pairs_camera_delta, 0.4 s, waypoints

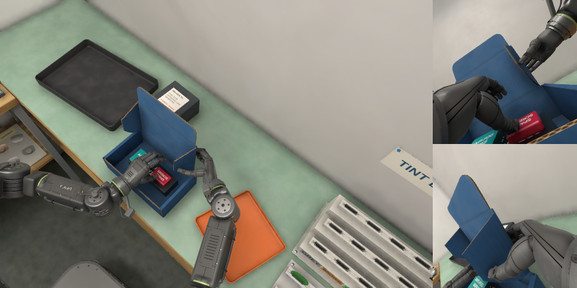R -88 48 911, -88 -27 40, 44 -78 45, 62, tips 12 1 104, 18 76 105, 3 75 105, -11 76 102, -23 78 91. L -183 78 963, 56 -8 82, -41 84 36, 52, tips 13 -8 105, 18 -73 105, 3 -73 105, -10 -74 102, -23 -75 92. Base. Camera 981, 7 -49 -87

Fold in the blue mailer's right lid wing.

R: position x=+0 y=-1 z=+0 rotation rx=-0.1 ry=+0.0 rz=+0.2 grip=-4 thumb thumb_x=+1 thumb_y=+2 thumb_z=+0 index index_x=+0 index_y=-3 index_z=+0 middle middle_x=+0 middle_y=-3 middle_z=+0 ring ring_x=+0 ring_y=-4 ring_z=+0 little little_x=+0 little_y=-6 little_z=+1 | L: position x=+0 y=+1 z=+4 rotation rx=+0.0 ry=-0.1 rz=+0.0 grip=+18 thumb thumb_x=-1 thumb_y=+18 thumb_z=-3 index index_x=+0 index_y=+0 index_z=+0 middle middle_x=+0 middle_y=-1 middle_z=+0 ring ring_x=+0 ring_y=+0 ring_z=+0 little little_x=+0 little_y=+0 little_z=+0 | base forward=+0 left=+0 turn_left=+0.0
